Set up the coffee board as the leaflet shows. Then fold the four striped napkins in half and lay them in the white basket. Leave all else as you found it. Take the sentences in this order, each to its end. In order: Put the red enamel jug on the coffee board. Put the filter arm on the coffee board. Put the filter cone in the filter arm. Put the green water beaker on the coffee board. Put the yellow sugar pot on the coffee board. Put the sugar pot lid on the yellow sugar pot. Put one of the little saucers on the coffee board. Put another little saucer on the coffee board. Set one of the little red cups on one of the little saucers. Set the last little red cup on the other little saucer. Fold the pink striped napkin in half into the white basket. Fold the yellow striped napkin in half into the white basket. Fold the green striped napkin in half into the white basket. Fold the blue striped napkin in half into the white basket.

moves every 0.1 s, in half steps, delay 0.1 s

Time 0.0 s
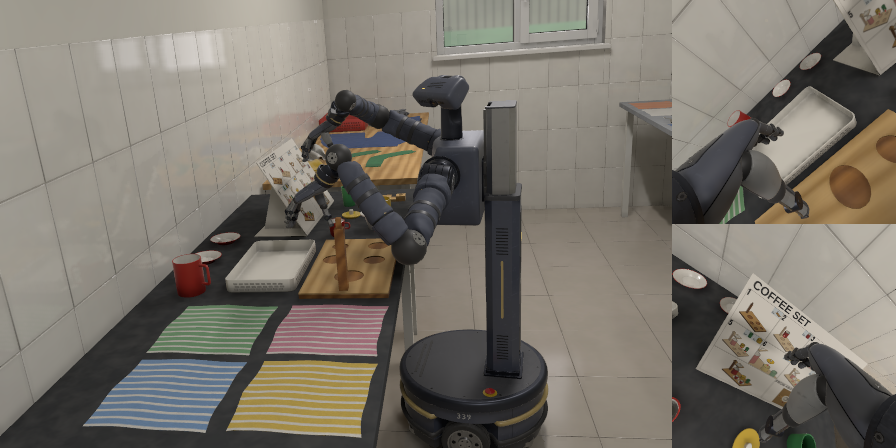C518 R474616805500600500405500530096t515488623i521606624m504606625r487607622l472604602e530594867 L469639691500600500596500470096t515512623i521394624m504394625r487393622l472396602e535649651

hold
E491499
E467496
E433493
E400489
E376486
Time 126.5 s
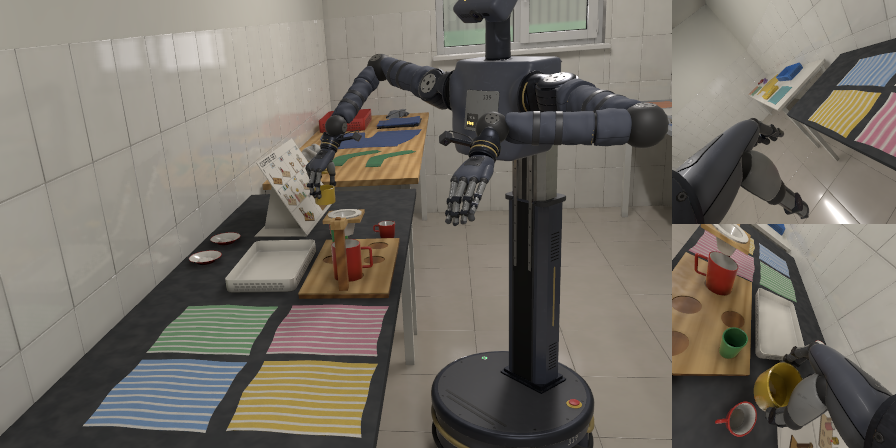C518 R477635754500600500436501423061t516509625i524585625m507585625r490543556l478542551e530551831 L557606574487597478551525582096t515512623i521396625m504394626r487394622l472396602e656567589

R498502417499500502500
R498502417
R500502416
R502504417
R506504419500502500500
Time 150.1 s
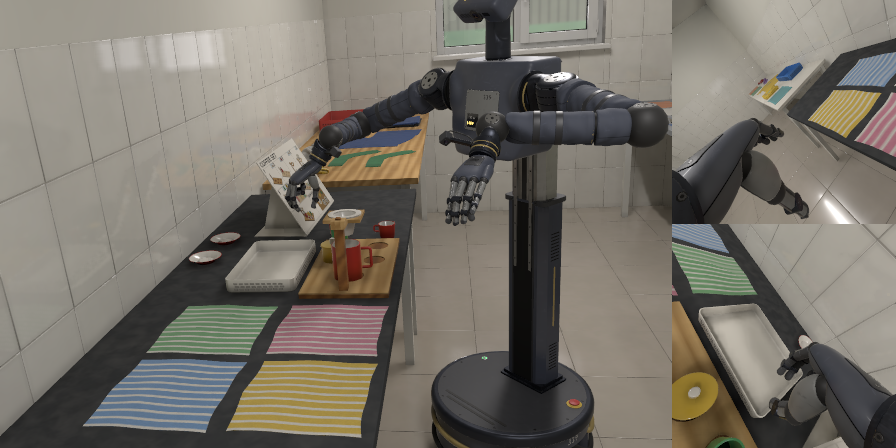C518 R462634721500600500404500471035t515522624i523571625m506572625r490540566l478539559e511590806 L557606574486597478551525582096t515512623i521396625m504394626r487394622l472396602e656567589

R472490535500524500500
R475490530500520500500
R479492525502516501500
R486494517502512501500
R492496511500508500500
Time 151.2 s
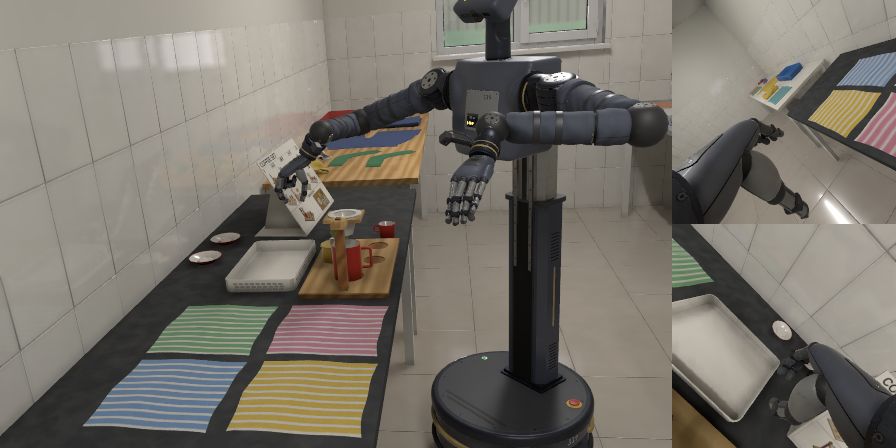C518 R454631731500600500400500495044t515517625i524578626m506575625r490540568l479539560e511588807 L557606574487597478551525582096t515512623i521396625m504394626r487394622l472396602e656567589

Rt500452487i498546486m499544490r495543547l497520540
Rt499460483i497537483m498540486r499575535l492562538
Rt500477485m498529486r499574510l489583507
Ri499508494m499515491l492560486
Rt501497496l499525484
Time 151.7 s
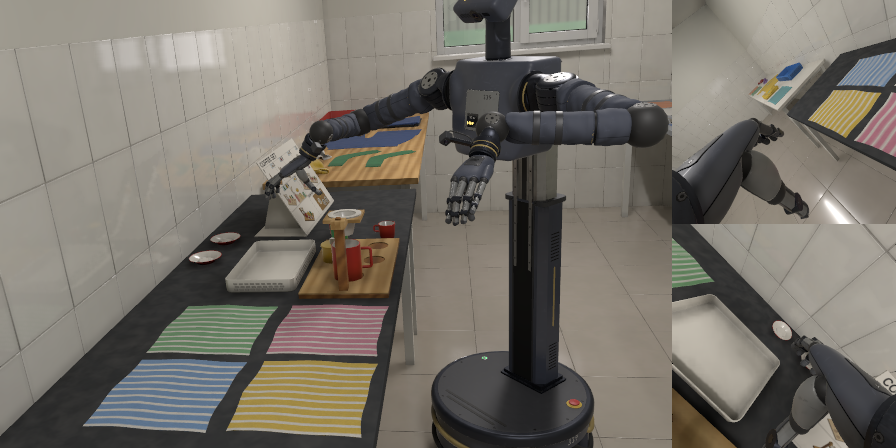C518 R454631731500600500400500495096t514466609i521628608m504627611r488617612l469610597e511588807 L557606574487597478551525582096t515512623i521396625m504394626r487394622l472396602e656567589

Rr500510495l501508491
Rl501504495 B503500500
B513500500
Rl500501500 B528500500
R493504496 B542500500
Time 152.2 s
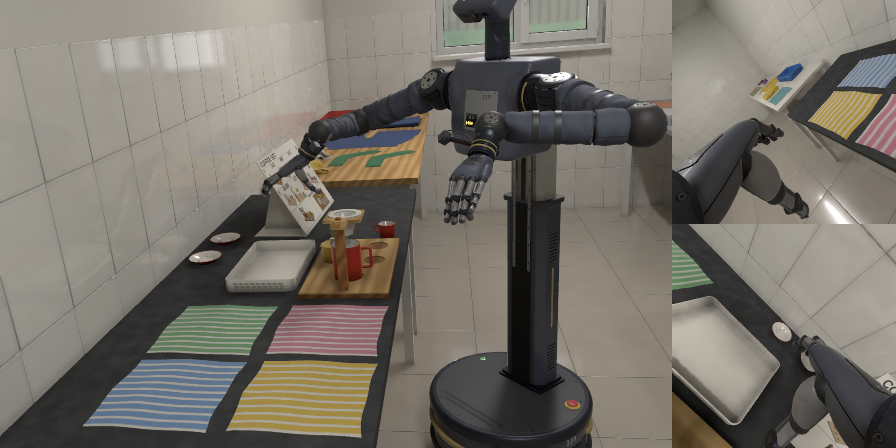C518 R451630729499600499400499495096t515464606i521629607m504631608r488630605l469625583e507588804 L554605572486597478551526582096t515512623i521396625m504394626r487394622l472396602e652567586

Rl501500500 B552500499
Rl500501499 B559500499
B561500499
B559500500
B553500499
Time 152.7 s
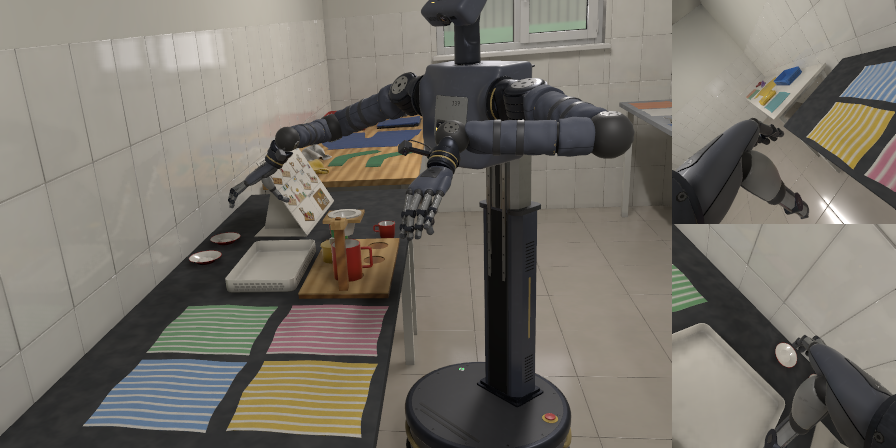C518 R427631713500600500400500495096t515464606i521629607m504631608r488630605l469625583e487588791 L530606556487597479551525582096t515512623i521396625m504394626r487394622l472396602e632567572

B544500499
B531500500
B516500500
hold
hold
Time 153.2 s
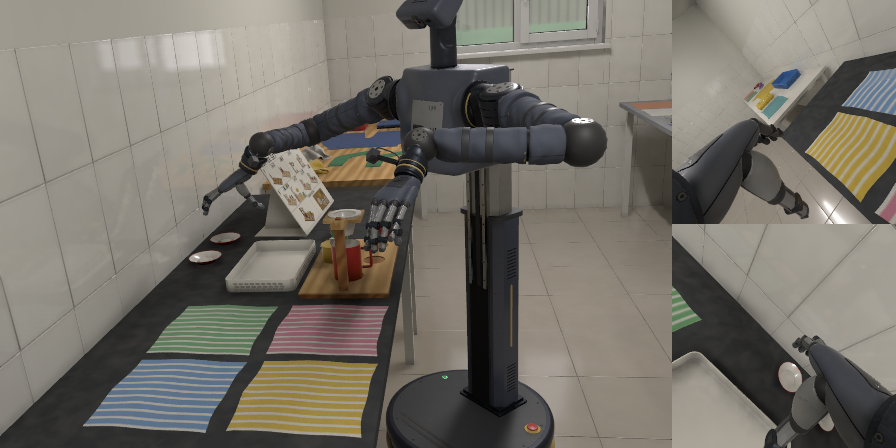C518 R412631703500600500400500496096t515464606i521629607m504631608r488630605l469625583e470588779 L515606546487597479551525582096t515512623i521396625m504394626r487394622l472396602e615567561

hold
hold
hold
hold
hold
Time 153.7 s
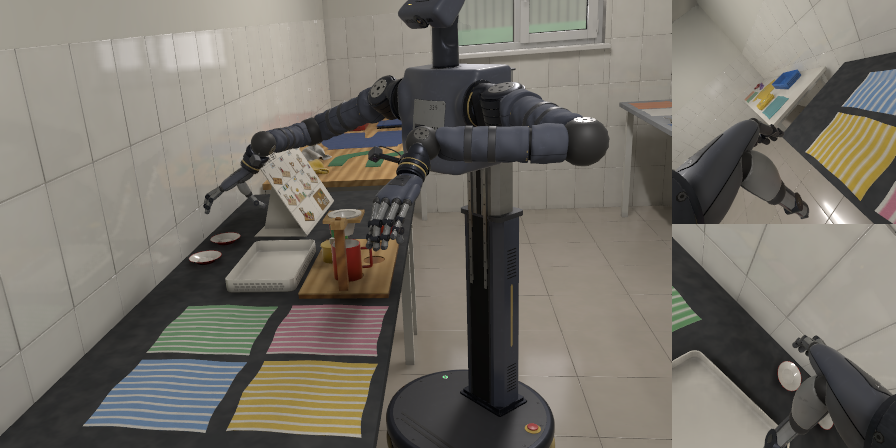C518 R413631704500600500400500496096t515464606i521629607m504631608r488630605l469625583e471588780 L515606546487597479551525582096t515512623i521396625m504394626r487394622l472396602e615567561

hold
E490500
E465498
E432495
E400492
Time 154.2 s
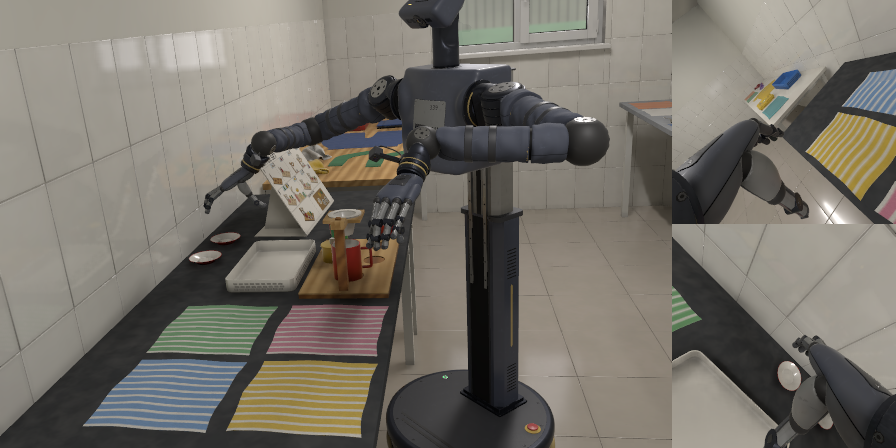C518 R413631704500600500400500496096t515464606i521629607m504631608r488630605l469625583e471588780 L516606546486597478551525582096t515512623i521396625m504394626r487394622l472396602e615567561

E379491
E375490
E389492
E419494
hold
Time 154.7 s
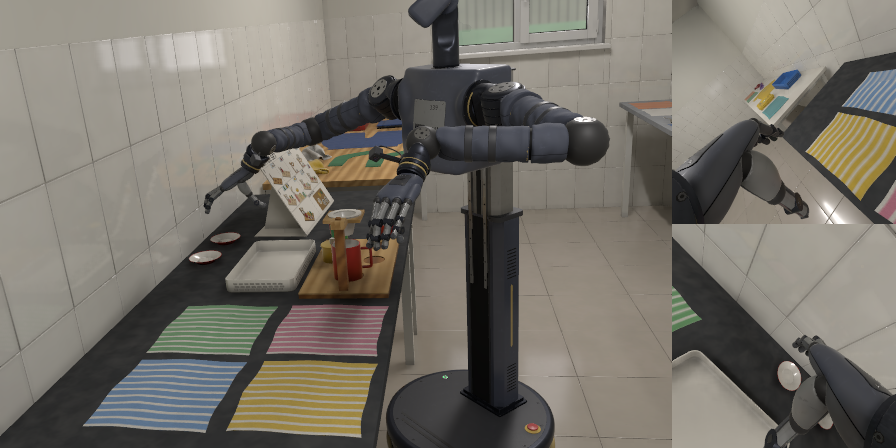C518 R413631704500600500400500496096t515464606i521629607m504631608r488630605l469625583e471588780 L516606546486597478551525582096t515512623i521396625m504394626r487394622l472396602e615567561

hold
hold
hold
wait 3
R499500502500502500500
R495502504500506500500r500499501l500499501
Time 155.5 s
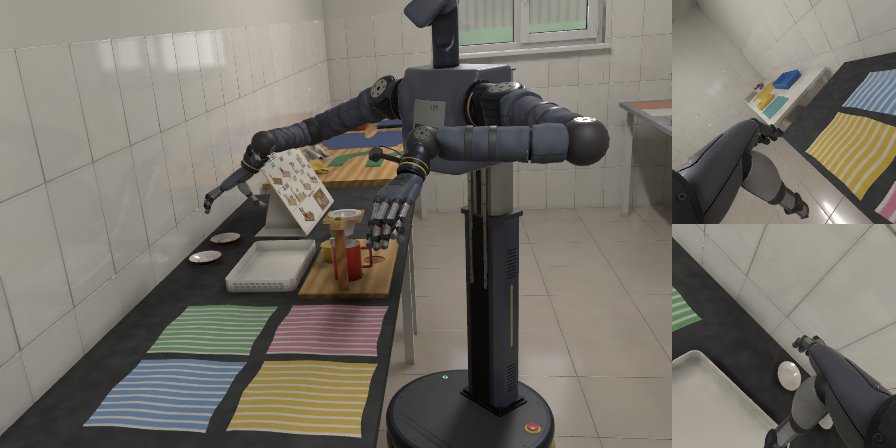C518 R413631704500600500400500496096t515464606i521629607m504631608r488630605l469625583e471588780 L516606546486597478551525582096t515512623i521396625m504394626r487394622l472396602e615567561

R490506507500510500500t500503502i500498501m500499500
R486508510500514500500i500498502m500497502r500498502l501498502
R481510514500520500500i500499501m500499501
R477512515500524500500t500501502i500498502m500498503r500497502l501499502
R473514516500526500500t500499500i500499500m500501500
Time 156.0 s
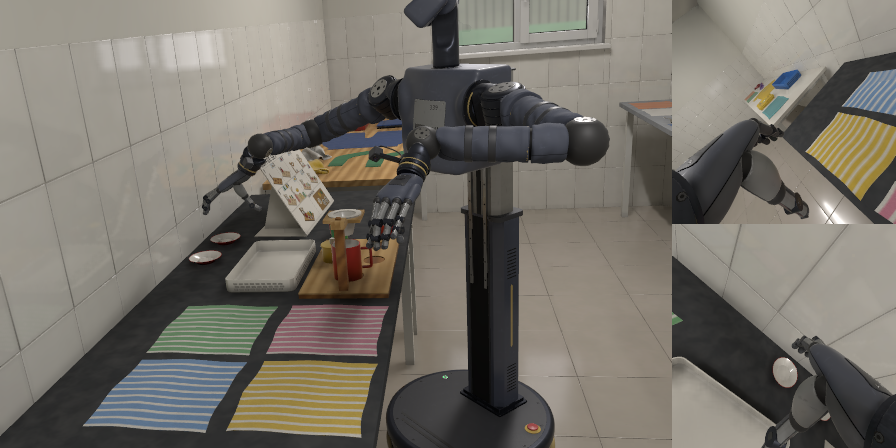C518 R409633707500600500400500509096t515467608i521628609m504629609r488628607l470623586e470590778 L516606546486597478551525582096t515512623i521396625m504394626r487394622l472396602e615567561

R472514519500528500500t500502502i500498501m500499500r499497502l501498503
R472514519500530500500t500503503i500497503m500496503
R472514519501530502500t500501500i500500501m500498501r500497503l501497503
R471516521502528501500t500500501i500499501m500498502
R471516521502528499500t500501501r500497503l501498502
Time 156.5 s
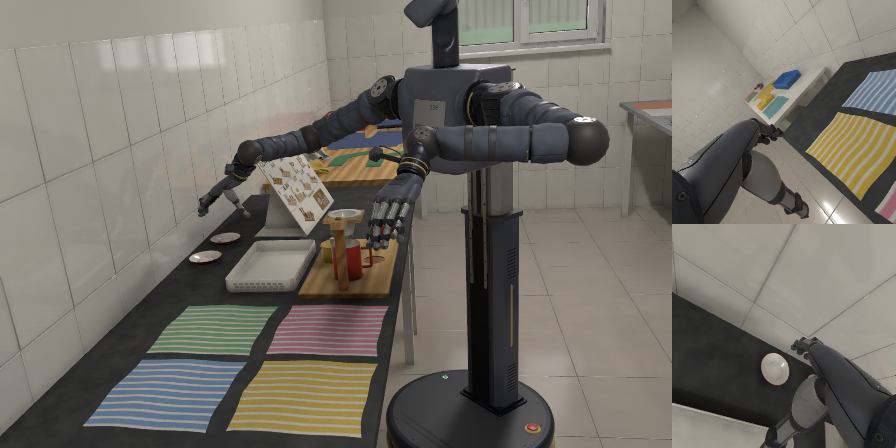C518 R402637711500600499406500535096t515468610i521625611m504626612r487624610l471619591e469593773 L516606546486597478551525582096t515512623i521396625m504394626r487394622l472396602e615567561

R470516519500530500500t500503503i500497502m500499501
R472514519500530500500t500503503i500496504m500495504r500497502l500499501
R472514519501530502500t500503502
R472514519501530502500t500503502i500495504m500495504r500497502l500498502
R471514521500530500500t500503502m500496503l500499501
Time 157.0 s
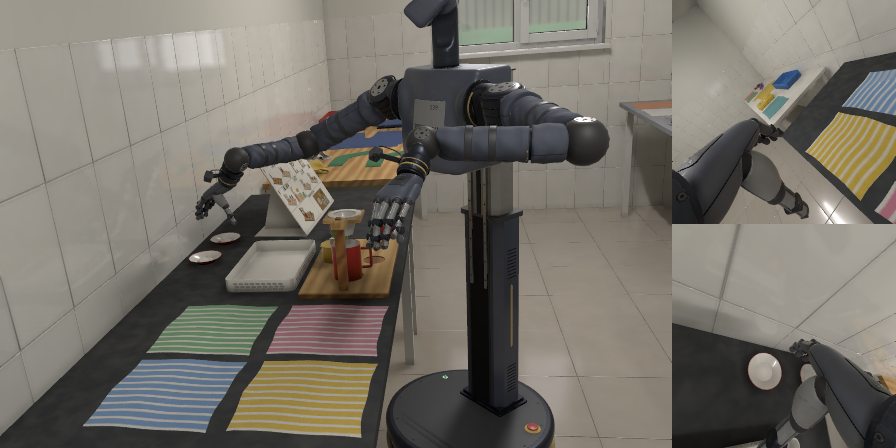C518 R394641717500600500419500559096t515472614i521621615m504621616r488620613l472616593e466597766 L516606546486597478551526582096t515512623i521396625m504394626r487394622l472396602e615567561

R471516521500528500500i500495503m500496503r500497502l500498502
R470518519500528500500t500503502
R472522519500526500500t500504502m500498502r500498502
R474532518502522501500i500499501m500499501l500499501
R474540518502516501500t500505502i500496502m500497501
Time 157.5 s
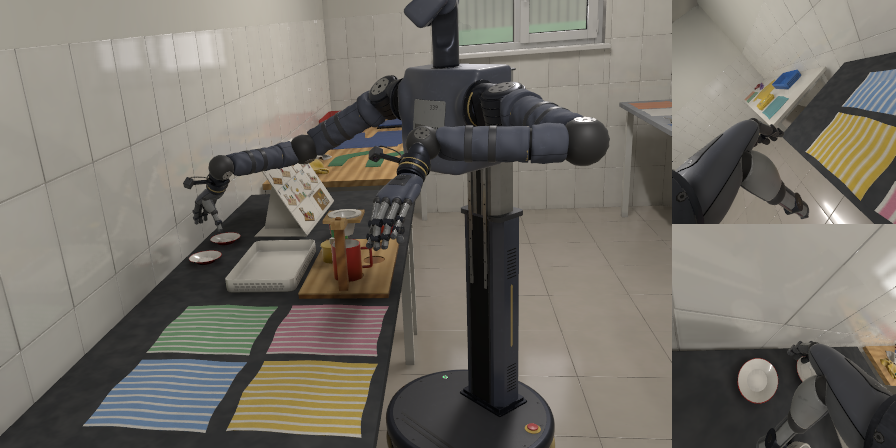C518 R386646722500600500437501577096t515478617i521616618m504616620r488617616l472614595e464598757 L516606546486597478551525582096t515512623i521396625m504394626r487394622l472396602e615567561

R478550517t499500500i500499500m500499500
R479556514500504500500t503499500e501506481
R484554511t500499500e499506482
R486544510
R492530507
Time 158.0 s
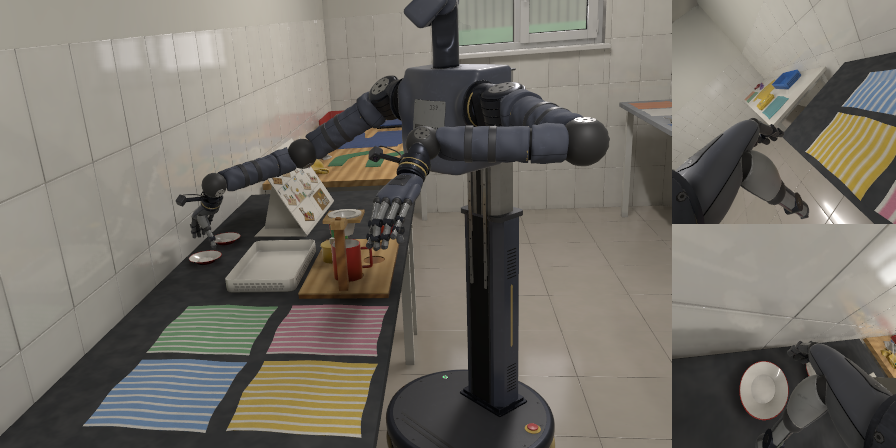C518 R381659726501600500442500581096t516479618i521614618m504615620r488616617l472613596e463600750 L516606546486597478551525582096t515512623i521396625m504394626r487394622l472396602e615568561

R495518504
R499508502
hold
R500500500
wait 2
R500502500
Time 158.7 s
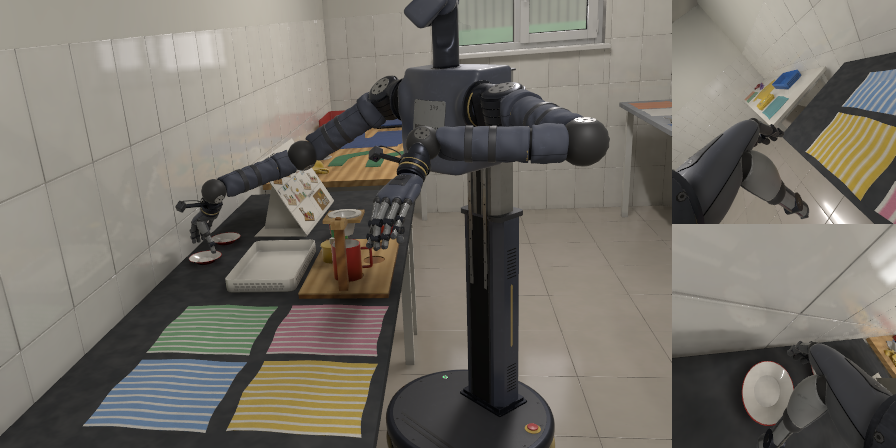C518 R380663727500600500442500581096t515479618i521614618m504615620r488616617l472613596e463601748 L516606546486597478551525582096t515512623i521396625m504394626r487394622l472396602e615568561

R500506500
R498514501
R498520501
R498522499
R498524499
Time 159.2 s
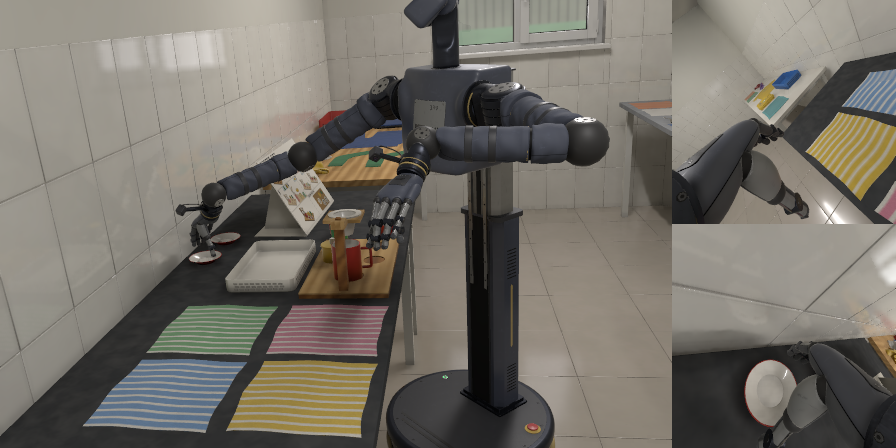C518 R379667727500600500442500581096t515479618i521614618m504615620r488616617l472613596e463602746 L516606546486597478551525582096t515512623i521396625m504394626r487394622l472396602e615568561

R498524501
R500522500
R500516500
R498510501
hold
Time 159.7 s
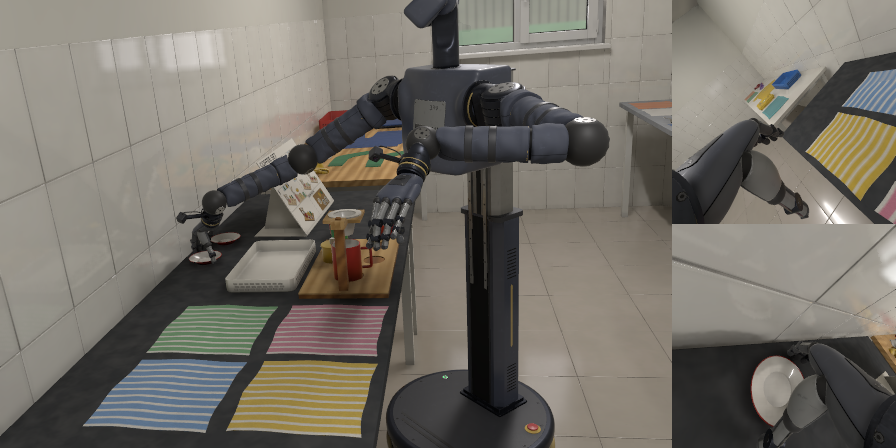C518 R379672727500600500442500581096t515479618i521614618m504615620r488616617l472613596e464603743 L516606546486597478551525582096t515512623i521396625m504394626r487394622l472396602e615568561

hold
hold
Rt500509505i500494504m500492505r500490505l500492506
Rt500512506i500491506m500488505r500486505l500490507
Rt500513505i500490506m500488504r500487504l500491506
Rt500505502i500492503m500496501r500497501l500495503
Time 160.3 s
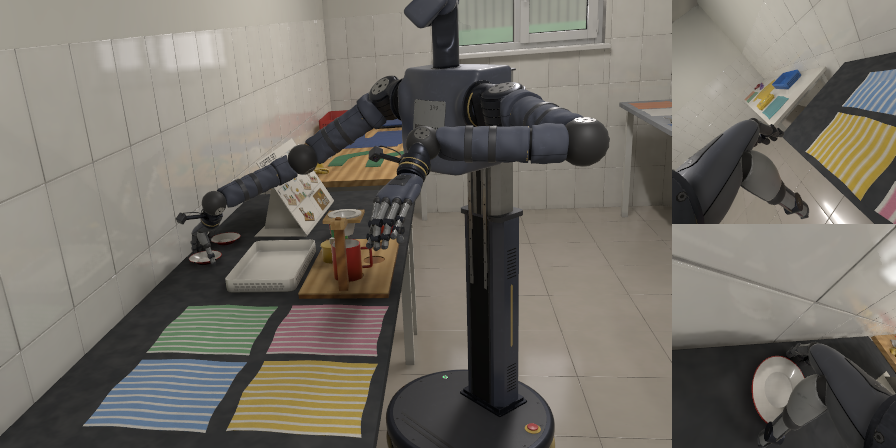C518 R379672727500600500442500581096t515486622i521610622m504608624r488608621l472606601e464603742 L516606546486597478551525582096t515512623i521396625m504394626r487394622l472396602e615568561

Rt500498499i500499500m500499500r500497500
Rt500506502i500497501m500498501l500497501
Rt501516504i500494502m500495501r500497500
Rt501522504i500490503m500494501
hold
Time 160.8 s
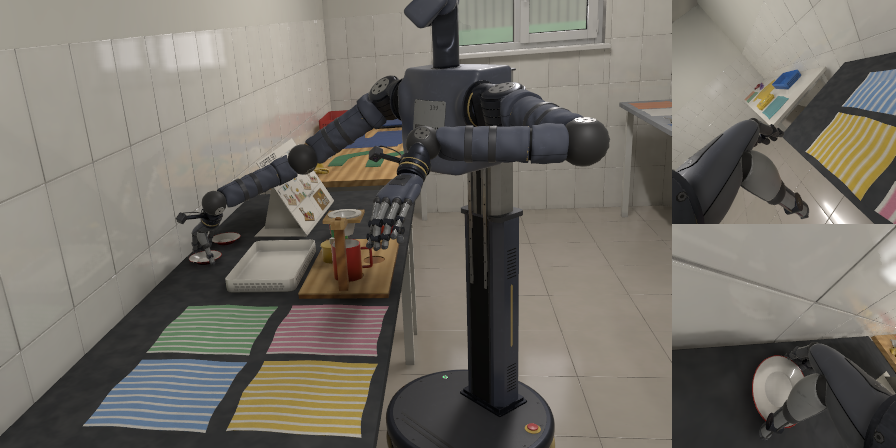C518 R379672726500600500442500581096t515491624i521606624m504602626r488600622l472599605e464603742 L516606546486597478551525582096t515512623i521396625m504394626r487394622l472396602e615568561

Rt500520503i500487504m500492500r500498500l500499501
hold
Rr500498500
Rr500498500
R500500500
R500498500
